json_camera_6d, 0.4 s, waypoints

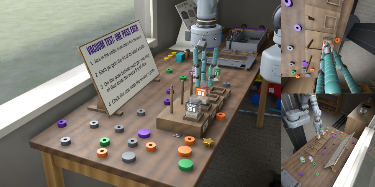R 224 -42 1156, 4 91 42, 91 -21 36, 34. Base. Camera 590, -4 -91 -42
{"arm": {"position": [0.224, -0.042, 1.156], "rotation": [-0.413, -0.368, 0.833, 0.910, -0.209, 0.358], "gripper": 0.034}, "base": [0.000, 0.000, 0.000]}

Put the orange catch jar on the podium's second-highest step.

{"arm": {"position": [0.222, -0.039, 1.156], "rotation": [-0.411, -0.368, 0.834, 0.911, -0.201, 0.361], "gripper": 0.026}, "base": [0.000, 0.000, 0.000]}
